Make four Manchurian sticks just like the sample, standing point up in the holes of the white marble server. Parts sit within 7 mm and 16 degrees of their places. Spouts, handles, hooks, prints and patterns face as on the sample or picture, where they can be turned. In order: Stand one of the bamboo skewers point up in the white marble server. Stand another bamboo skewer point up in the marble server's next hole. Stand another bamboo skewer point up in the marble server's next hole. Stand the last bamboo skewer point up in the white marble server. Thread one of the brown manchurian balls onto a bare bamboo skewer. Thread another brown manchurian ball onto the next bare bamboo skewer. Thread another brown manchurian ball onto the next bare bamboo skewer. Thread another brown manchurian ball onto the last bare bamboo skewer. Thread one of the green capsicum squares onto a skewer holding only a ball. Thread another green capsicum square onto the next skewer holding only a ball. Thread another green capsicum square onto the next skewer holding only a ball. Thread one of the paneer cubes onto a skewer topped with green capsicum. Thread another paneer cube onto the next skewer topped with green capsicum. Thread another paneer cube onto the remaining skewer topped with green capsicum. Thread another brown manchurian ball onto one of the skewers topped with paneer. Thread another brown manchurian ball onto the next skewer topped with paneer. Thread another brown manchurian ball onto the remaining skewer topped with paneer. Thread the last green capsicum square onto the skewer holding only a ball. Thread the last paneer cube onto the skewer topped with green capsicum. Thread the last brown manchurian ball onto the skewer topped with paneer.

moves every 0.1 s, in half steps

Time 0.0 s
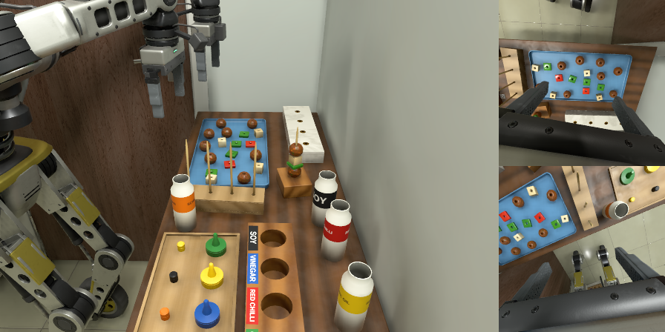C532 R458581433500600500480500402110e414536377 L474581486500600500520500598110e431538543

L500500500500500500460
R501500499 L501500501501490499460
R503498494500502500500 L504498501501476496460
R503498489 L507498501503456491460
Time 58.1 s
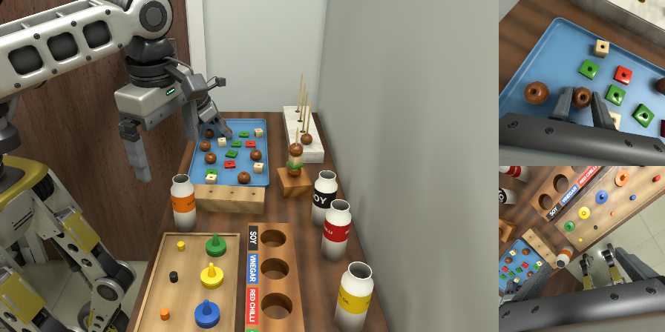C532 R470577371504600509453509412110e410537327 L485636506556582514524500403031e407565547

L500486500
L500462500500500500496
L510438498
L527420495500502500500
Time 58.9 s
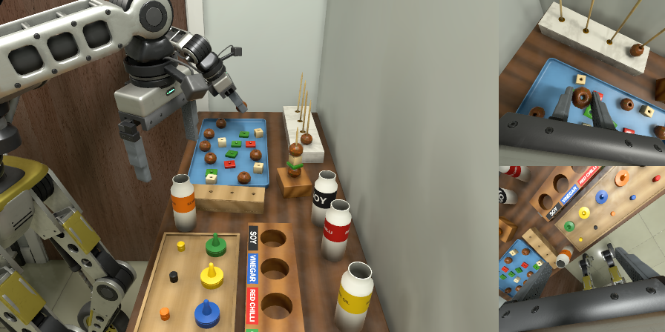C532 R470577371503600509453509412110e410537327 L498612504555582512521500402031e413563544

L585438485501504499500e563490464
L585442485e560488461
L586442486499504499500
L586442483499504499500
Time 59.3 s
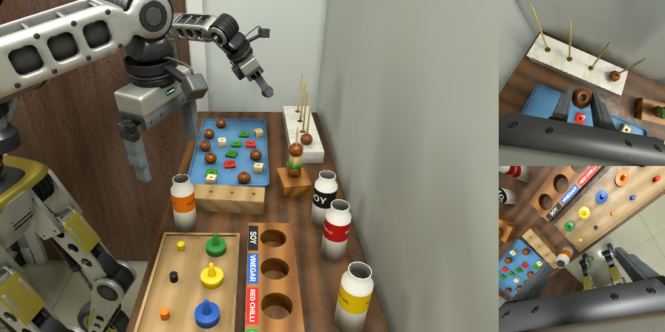C532 R470577371504600509453509412110e410537327 L517598500556582510518500402031e427560535

L578446486
L566456489501502499500
L545470494
L520486497
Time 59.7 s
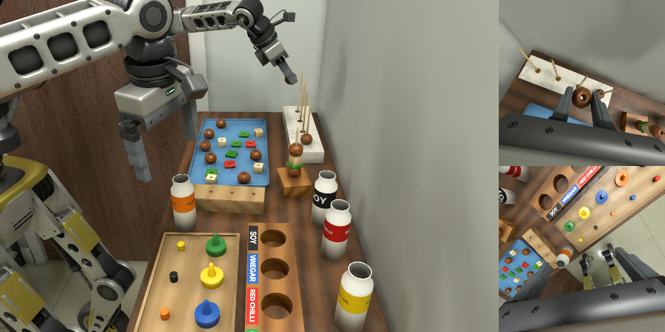C532 R470577371504600509453509412110e410537327 L531589498556582509517500401031e438557525

hold
hold
hold
hold
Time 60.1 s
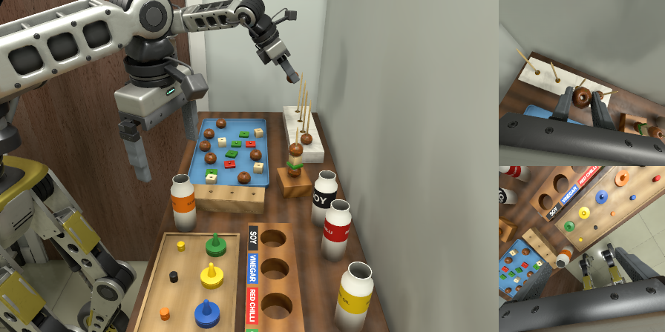C532 R470577371504600509453509412110e410537327 L532588498557582509517500401031e438557525

L533500501
L561504503
L555520501
L533532501
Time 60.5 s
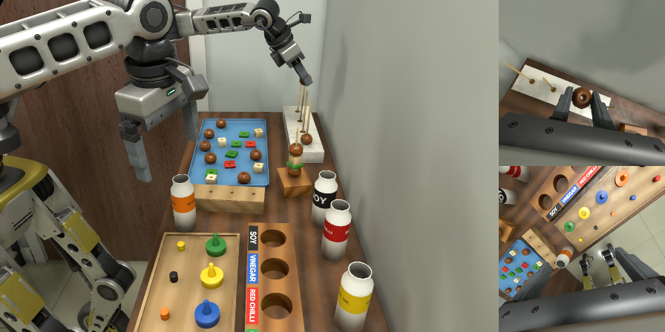C532 R470577371503600509453509412110e410537327 L542591498556582509517500401031e443557518

L516532501
L506528500
L500526500
L497526503
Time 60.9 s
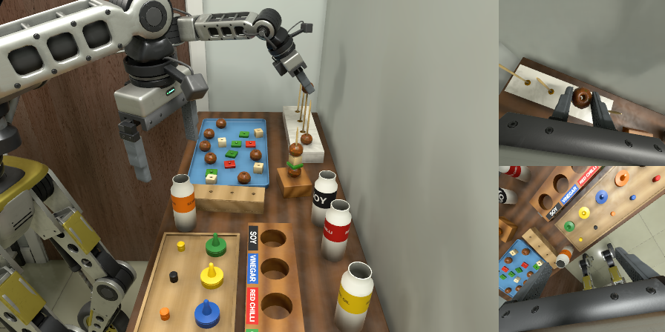C532 R469576371504600509453509412110e410537327 L543597498557582509517500401031e444560517

L497536503
L499544504
L499550507
L497554506
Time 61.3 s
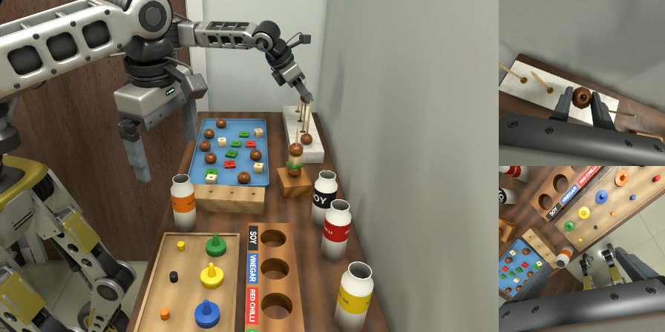C532 R469576371504600509453509412110e410537327 L543605499557582509517500401031e444563518

L499556504
L500556503
L499556501
L499556501
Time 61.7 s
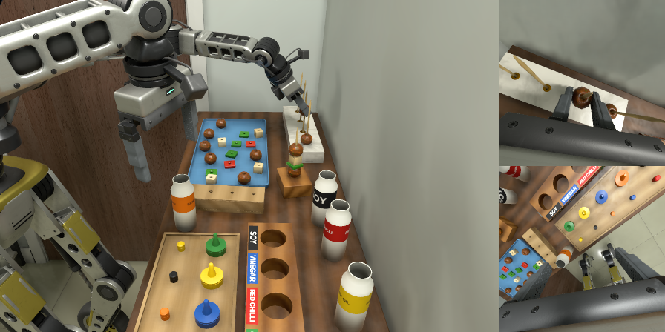C532 R469577371504600509453509412110e410537327 L543615499557582509517500401031e443567518

L499556501
L499556501e501510496
L499556501e504514493
L500550500
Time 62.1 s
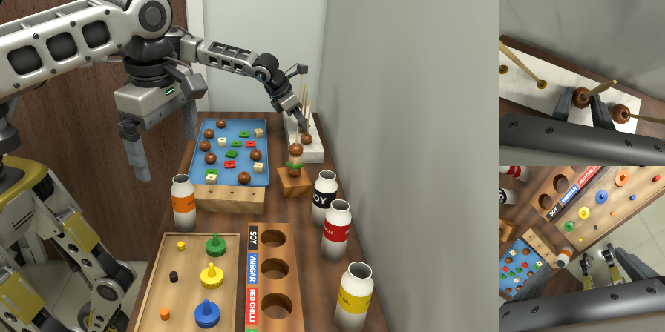C532 R469576371504600509453509412110e410537327 L543625499557582509517500401031e444570517

L500534500
hold
L497508500
hold
L497508500500500503514
